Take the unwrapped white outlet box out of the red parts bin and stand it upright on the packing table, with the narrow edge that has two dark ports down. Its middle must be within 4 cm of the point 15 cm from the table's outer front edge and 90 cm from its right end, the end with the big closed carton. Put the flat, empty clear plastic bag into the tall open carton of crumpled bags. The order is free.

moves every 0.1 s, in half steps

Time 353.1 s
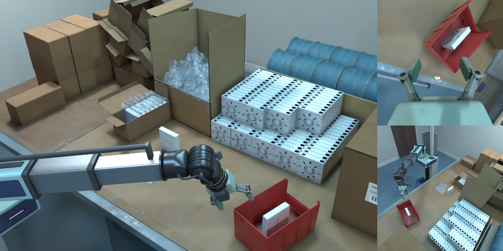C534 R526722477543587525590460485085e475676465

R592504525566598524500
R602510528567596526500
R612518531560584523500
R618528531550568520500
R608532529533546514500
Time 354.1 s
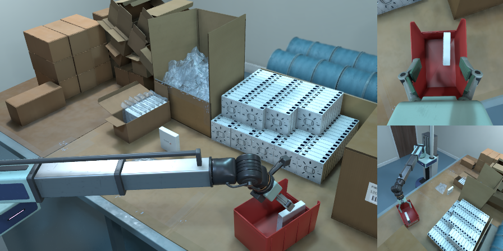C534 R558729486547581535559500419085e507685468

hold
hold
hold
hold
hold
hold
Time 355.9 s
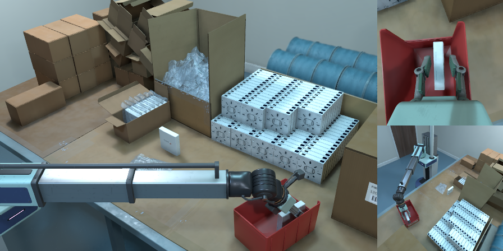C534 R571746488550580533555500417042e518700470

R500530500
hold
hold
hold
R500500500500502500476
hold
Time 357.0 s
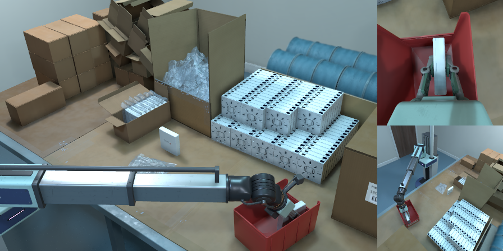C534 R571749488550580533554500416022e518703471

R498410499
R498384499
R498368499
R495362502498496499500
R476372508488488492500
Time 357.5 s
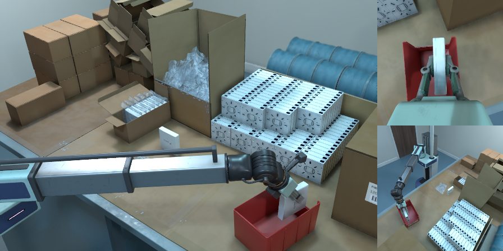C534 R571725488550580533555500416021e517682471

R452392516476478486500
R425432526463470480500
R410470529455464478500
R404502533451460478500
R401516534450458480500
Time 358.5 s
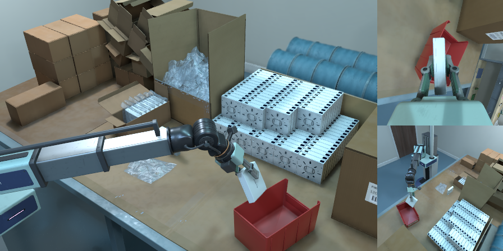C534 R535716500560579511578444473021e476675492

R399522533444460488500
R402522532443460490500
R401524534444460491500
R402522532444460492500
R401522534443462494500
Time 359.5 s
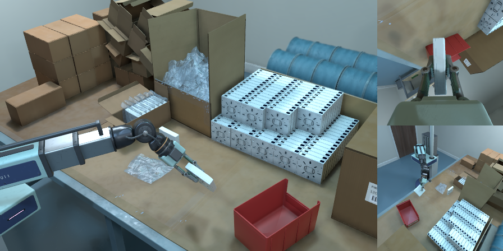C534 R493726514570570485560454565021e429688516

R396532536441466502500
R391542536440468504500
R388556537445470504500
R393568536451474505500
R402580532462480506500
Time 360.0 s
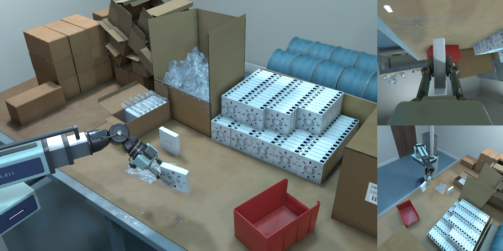C534 R470735521573562473543488590021e405700526

R422578526476486504500
R444568519487494503500
R468544511
R486522506499500502500
hold
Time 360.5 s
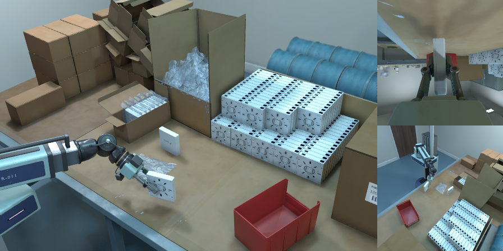C534 R458748525574560470537500593021e395711530

R500500500
hold
hold
R500514500
R500528500
R500542500
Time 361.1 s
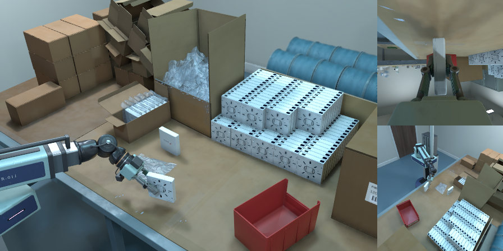C534 R458749525574561470537500593021e395712530

R498544499
R500538500
R500530500
R500518500
hold
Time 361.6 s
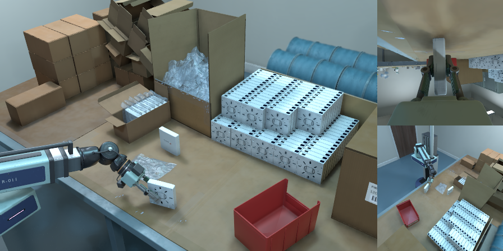C534 R458757525574560470537500593022e395718530

hold
hold
R500504500500500500530
hold
hold
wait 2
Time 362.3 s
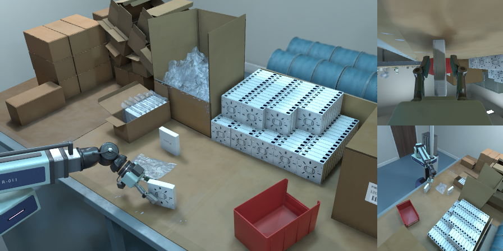C534 R458758525574560470537500593052e395719530

hold
hold
hold
R483486507
R463470515
R437450525
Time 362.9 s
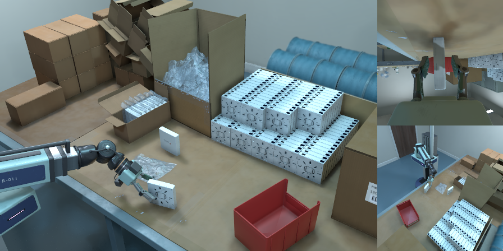C534 R455755527574560470537500593052e393717531

R422438531504502502500
R430442543522510500500
R449454553542520501503
R474474557558528500500
R492486556566532501505
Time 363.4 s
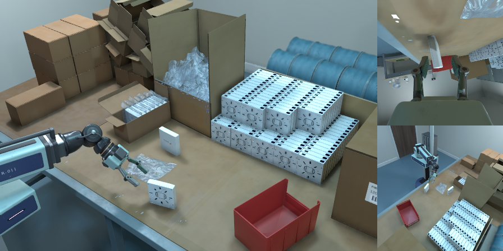C534 R443745537571567477548478585056e382706535

R503494553567536504500
R506496552568538507500
R506498552567538509500
R506498552566538510504
R506498552564540511500
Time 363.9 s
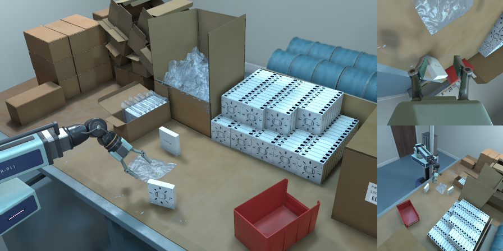C534 R444744548563577494569447549061e387700536

R506496552563542513500
R506496552562542515500
R506498552560542518503
R506498552561544521500
R506496552560544523500
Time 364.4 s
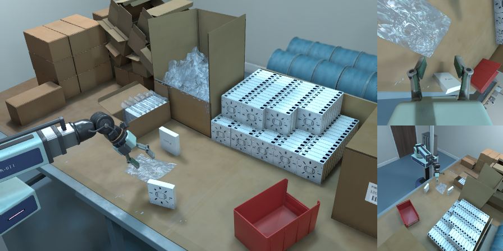C534 R445744559554583512584446499064e393697538

R507496550557544524500
R507496550556544527504
R506496552555546529500
R504496551554546531500
R505496549551544532500
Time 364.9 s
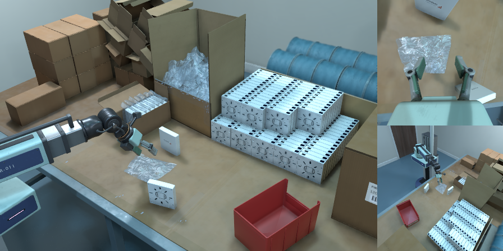C534 R446743569545585528585470456068e400695539

R505496545547540532500
R504498538538532527500
R504498529528524520503
R501498516516514512503
R501500507506506505503
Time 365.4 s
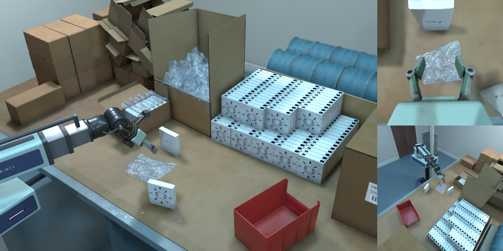C534 R447742576537583541574500433070e405696540

R499500502501502503503
R500500500500500500500
R500500500
hold
hold
hold
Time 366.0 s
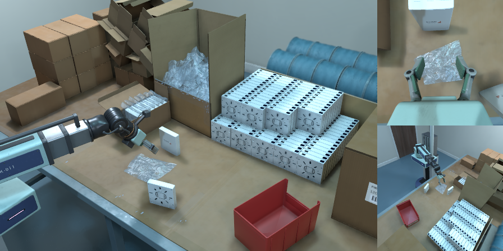C534 R447742576537583541574500433071e405696540

R501520498
R501542494
R502566492
R502576492
R501578494
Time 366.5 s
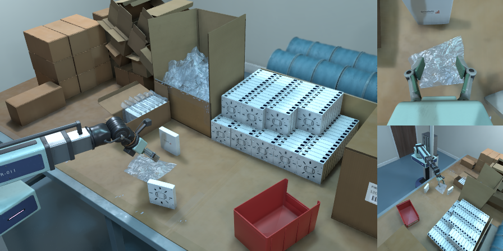C534 R448753575537583542574500433071e405703539

R501572494
R500560496
R501548498
R500530500
R500514500500500500497
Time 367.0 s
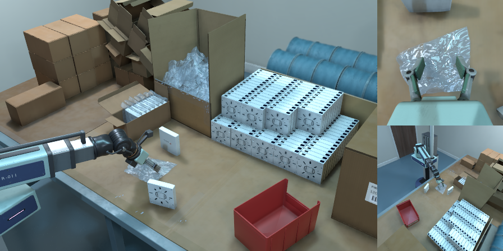C534 R448764575537583542574500433071e405713538

hold
hold
hold
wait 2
R500500500500500500490
R500500500500500500490
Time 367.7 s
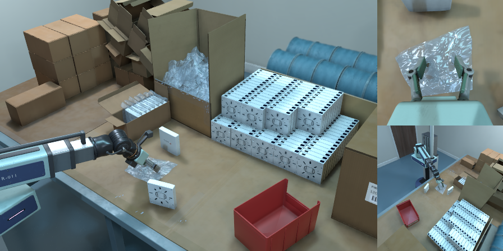C534 R448764575537583542574500433065e405714538

R500500500500500500490
R500502500500500500490
R500502500500500500490
R500504500499500502490
R500504500499500502490
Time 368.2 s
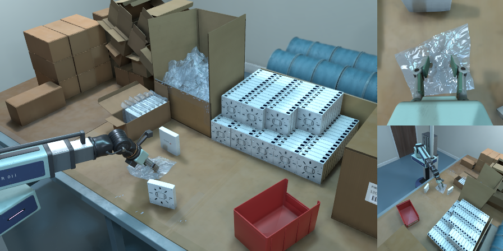C534 R448764575537583542574500433047e405713538

R500504500499500502490
R499506502500500500490
R499506502500500500490
R499506502500500500490
R502506501499500502490
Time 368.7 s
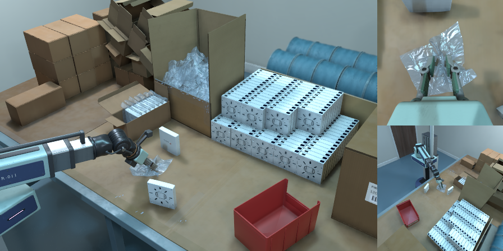C534 R447763575538583542574500433018e405713538

R502506501499500502491
R502506501499500502491
R500506500500500500495
hold
hold
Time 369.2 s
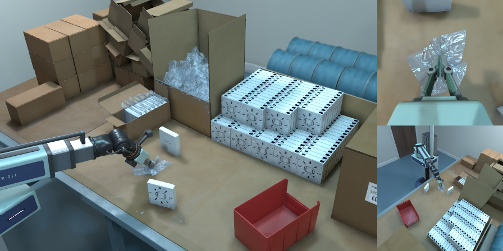C534 R448764575537583542574500433002e405713538

hold
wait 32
R500492500
R500468500
R502432501
R501396503
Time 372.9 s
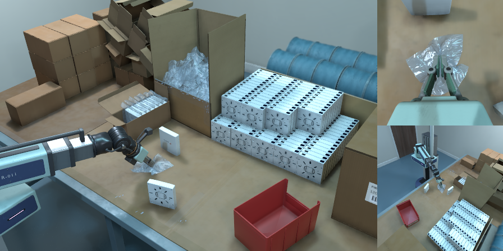C534 R448761575537583541574500433002e405710538

R505376509
R511366519
R518372531
R524386543
R523416540
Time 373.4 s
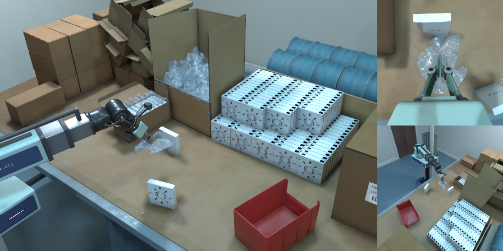C534 R450733579537583541574500433002e408688542

R515452528
hold
hold
hold
R500500500
hold
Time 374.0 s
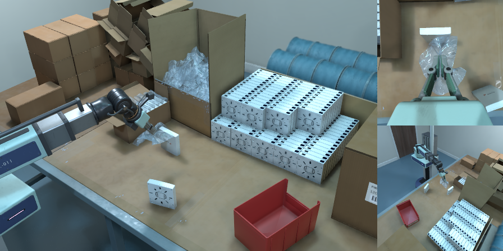C534 R452727582537583541574500433002e410683546

hold
hold
R509486518500496500500
R522470537500494500500
R536450567501492498500
R545436585502490496500
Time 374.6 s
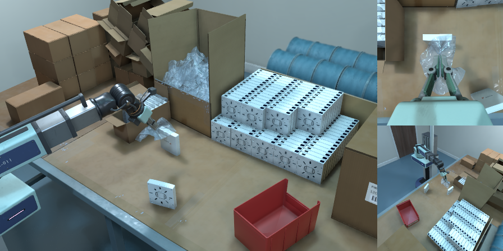C534 R455723587536583542576500435002e413679550

R553426597502488496500
R555420601502488496500
R556418603502486496500
R554420603502486496500
R556420603502486496500
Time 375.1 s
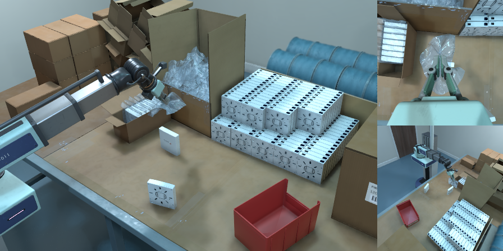C534 R466706609534582546582498442002e427665568

R556420603502488496500
R557422606504488495500
R558426604504490495500
R559432607504490495500
R562436611502490496500
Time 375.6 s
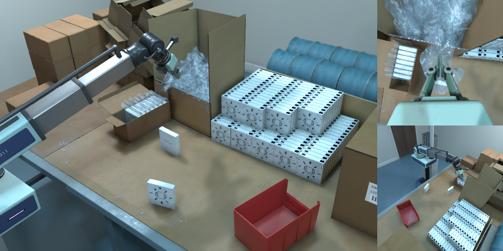C534 R478690631532580551586497449002e441651587

R562444615502492496500
R565452617501494498500
R566464619501496498500
R565474621
R564484619501498498500
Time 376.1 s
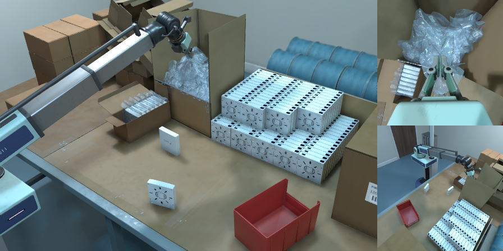C534 R492680656531579552588496453002e456642610

R562494613
R555508601
R545524585
R534542566
R529556550
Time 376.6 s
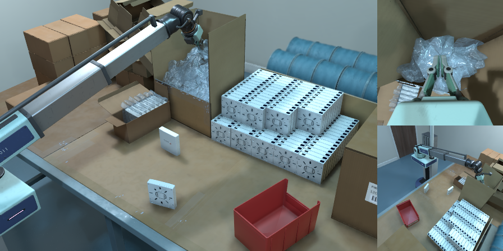C534 R503682676531579553589496454002e468644630

R520562537
R515554528
R506536514
R504518506
hold
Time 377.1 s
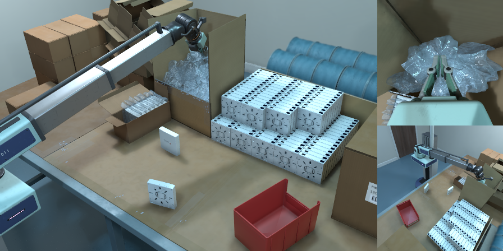C534 R506692682531579553589496454002e471653635

hold
R500500500500500500540
R500500500500500500540
R500500500500500500540
R500500500500500500540
R500500500500500500540
